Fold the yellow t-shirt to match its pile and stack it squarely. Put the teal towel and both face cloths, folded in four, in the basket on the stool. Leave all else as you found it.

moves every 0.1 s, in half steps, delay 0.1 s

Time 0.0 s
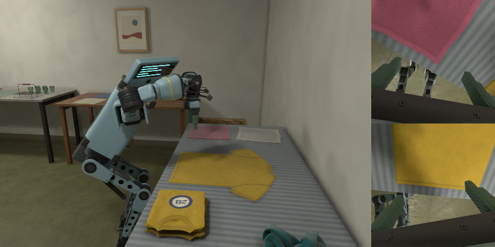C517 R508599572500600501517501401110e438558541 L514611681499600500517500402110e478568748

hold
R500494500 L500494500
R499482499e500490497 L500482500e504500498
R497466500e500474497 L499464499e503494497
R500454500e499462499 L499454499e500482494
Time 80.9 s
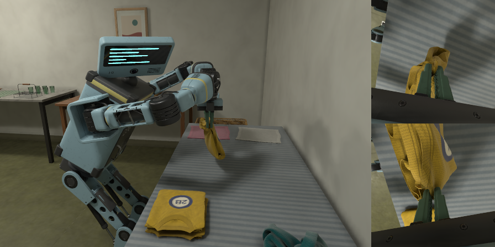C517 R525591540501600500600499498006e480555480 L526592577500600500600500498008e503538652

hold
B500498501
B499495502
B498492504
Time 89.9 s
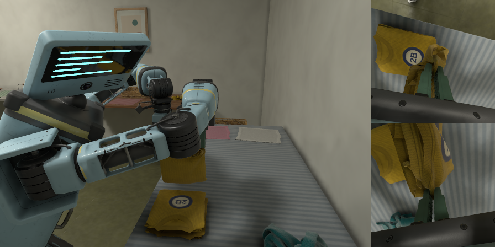C517 R513593484500600500516500599006e495554411 L477593490500600500516500599007e438530557

hold
R500514500 L500514497
R500528497 L498528496
R500532492 L498534493
R500528489 L500530489
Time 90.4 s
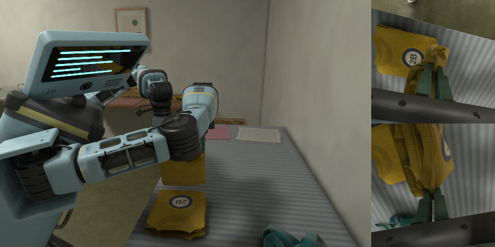C517 R513597484500600500516500599006e495557410 L477598490500600500516500599007e439532557

R498524484501500501500e506510479 L497524483501500501500
R497520480503500500500e506506470 L497518480503500500500
R496514472 L496516472
R493514466503500500500 L493514466503500500500
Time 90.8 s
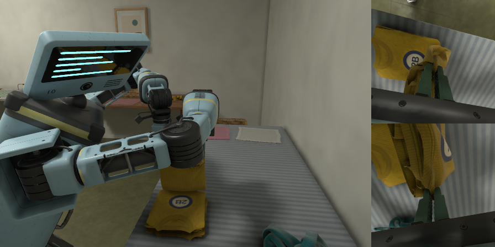C517 R513602479500600501516499599006e497559403 L476602485500600501516499599007e443533553

R495516465 L495514465504500498500
R495520465503500500500 L495518465e516494463
R495522465503500500500 L495524465503498500500
R495524465503498500500 L495524465
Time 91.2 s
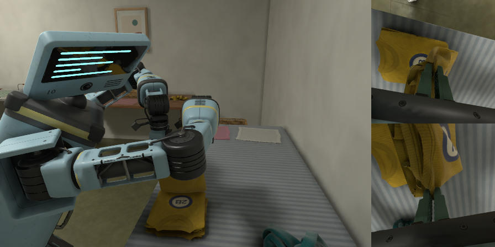C517 R511606471500600504516496599006e498562394 L474606477501600504516496599007e446532545

R495526465503498500500 L495526465503500500500
R495528465503500500500 L496528466
R495530465 L496530466503500500500
R496532466503500500500 L495532468
